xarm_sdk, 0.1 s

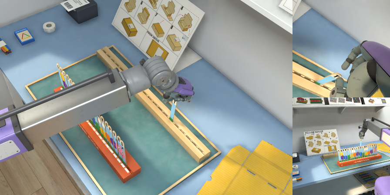R 883 63 166, -7 2 -100, 99 15 -6, 5, tips 17 31 104, 18 65 105, 6 36 87, -8 31 79, -18 32 70. Base. Camera 464 -601 1101, 27 58 -77, 92 -38 4
arm.set_servo_cartesian([882.7, 63.1, 165.9, -176.3, -1.4, 98.3])
arm.set_gripper_position(42)
arm.move_thumb(17.4, 31.0, 104.2)
arm.move_index(18.0, 64.9, 104.7)
arm.move_middle(6.1, 36.1, 86.9)
arm.move_ring(-8.4, 31.1, 78.7)
arm.move_little(-18.1, 32.2, 70.4)
base.move(0.0, 0.0, 0.0)

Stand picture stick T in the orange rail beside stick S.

arm.set_servo_cartesian([885.2, 62.7, 146.5, -176.8, -2.4, 98.3])
arm.set_gripper_position(0)
arm.move_thumb(17.4, 36.0, 104.2)
arm.move_index(18.0, 60.9, 104.7)
arm.move_middle(6.3, 36.5, 87.1)
arm.move_ring(-8.4, 30.7, 77.5)
arm.move_little(-17.9, 32.8, 70.8)
base.move(0.0, -0.2, 0.0)
